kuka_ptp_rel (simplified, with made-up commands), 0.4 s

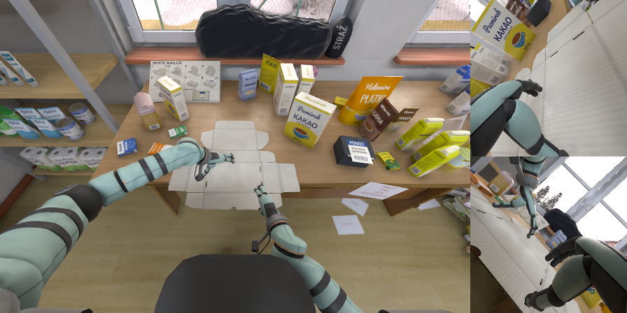R joints -12 17 -39 119 -31 -41 59, 363 -84 807, 53 12 -84, 82 18 54, 56, tips 13 5 105, 18 74 105, 4 74 105. L joints 47 34 -56 84 70 -53 3, 509 69 786, 7 4 -100, -50 86 0, 81, tips 12 26 93, 18 -105 94, 4 -105 95. Torso joints 277. Base. Head 0 48. Camera 117 0 1396, 60 0 -80, 0 -100 0

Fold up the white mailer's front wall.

R: PTP_REL {A1 -3.44, A2 -5.50, A3 1.54, A4 -10.56, A5 -28.28, A6 14.01, A7 15.77}
R: GRIP(56.6)
L: PTP_REL {A1 2.31, A2 -4.19, A3 -2.01, A4 -7.66, A5 11.33, A6 3.95, A7 -24.18}
SET_torso({t1 0.9})
